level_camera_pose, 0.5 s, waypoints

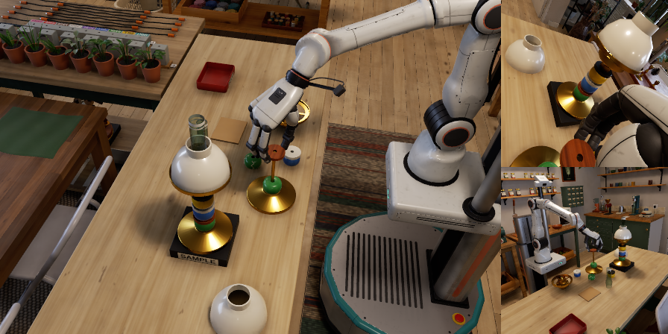R 84 862 926, 1 100 1, -81 1 -59, 47, tips 21 31 176, 34 100 178, 8 99 177, -14 60 79, -31 59 72. Base. Camera 1052, 1 71 71, 100 -2 0
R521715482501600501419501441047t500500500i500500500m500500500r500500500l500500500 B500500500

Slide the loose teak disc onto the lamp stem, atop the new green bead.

R521729482501600500419501441032t501514497i499490498m500495498l501500500
